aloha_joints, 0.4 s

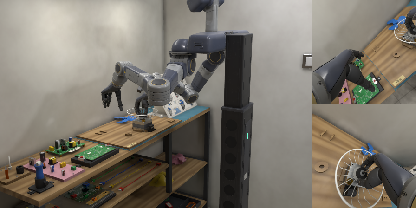R joints -6 38 -60 94 -4 -106 76, 436 49 929, -1 0 -100, 97 -25 -1, 38, tips 15 20 125, 24 74 126, 5 73 125, -10 40 60, -21 40 54. L joints 95 77 -84 118 76 -64 9, 409 335 1040, 0 -1 -100, -98 22 0, 96, tips 15 12 123, 24 -106 124, 6 -106 125, -10 -40 66, -21 -39 59. Torso joints 636. Base. Camera -681 1645 1476, 52 -82 -24, -84 -53 -2
[1.664, 1.343, -1.469, 2.064, 1.318, -1.124, 0.163, 1.00, 0.015, 0.012, 0.123, 0.024, -0.106, 0.124, 0.006, -0.106, 0.125, -0.010, -0.040, 0.066, -0.021, -0.039, 0.059, -0.113, 0.663, -1.044, 1.636, -0.062, -1.846, 1.322, 0.40, 0.015, 0.020, 0.125, 0.024, 0.074, 0.126, 0.005, 0.073, 0.125, -0.010, 0.040, 0.060, -0.021, 0.040, 0.054, 0.636, 0.000, 0.000, 0.000]

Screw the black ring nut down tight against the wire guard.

[1.665, 1.341, -1.470, 2.060, 1.319, -1.123, 0.159, 1.00, 0.015, 0.012, 0.123, 0.023, -0.106, 0.124, 0.006, -0.106, 0.126, -0.010, -0.040, 0.066, -0.021, -0.039, 0.059, 0.295, 0.626, -1.213, 1.782, 0.323, -1.382, 0.496, 0.44, 0.015, 0.019, 0.124, 0.024, 0.077, 0.125, 0.006, 0.076, 0.125, -0.010, 0.040, 0.062, -0.021, 0.040, 0.056, 0.637, 0.000, 0.000, 0.000]
